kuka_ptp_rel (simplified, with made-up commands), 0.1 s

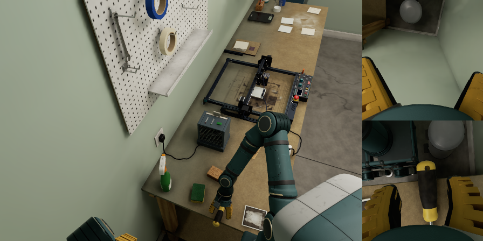R joints 62 38 25 137 -37 17 82, 305 -266 69, -2 47 -88, 100 4 0, 56. L joints -19 6 4 80 -19 102 20, 435 180 614, 0 0 -100, 0 100 0, 87. Torso joints 226. Camera 185 241 1321, 32 -58 -75, -91 -42 -7

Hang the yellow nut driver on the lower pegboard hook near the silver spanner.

R: PTP_REL {A1 -1.00, A2 1.26, A3 -1.42, A4 -0.63, A5 -0.57, A6 -1.02, A7 0.18}
R: GRIP(54.8)
L: PTP_REL {A1 0.03, A2 -0.20, A3 -0.02, A4 0.16, A5 0.02, A6 -0.03, A7 -0.06}
